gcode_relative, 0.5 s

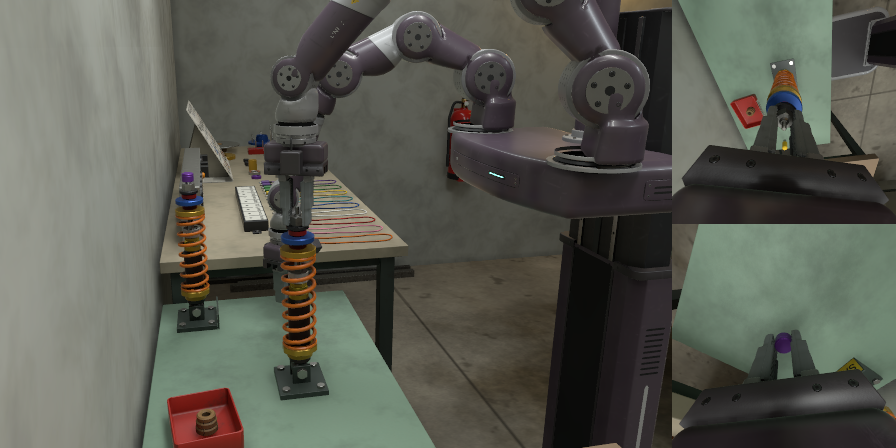R 457 -270 754, 0 0 -100, 70 71 0, 23. L 471 9 1007, 1 1 -100, -93 36 0, 21. Base. Camera 616 970 1274, -21 -94 -28, -98 21 0

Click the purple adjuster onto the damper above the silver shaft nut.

T1 G91 G1 X1.4 Y7.8 Z96.1 A0.0 B0.0 C0.0 S0.0
T2 G91 G1 X-0.4 Y0.0 Z-0.1 A-0.1 B0.6 C-55.8 S0.0
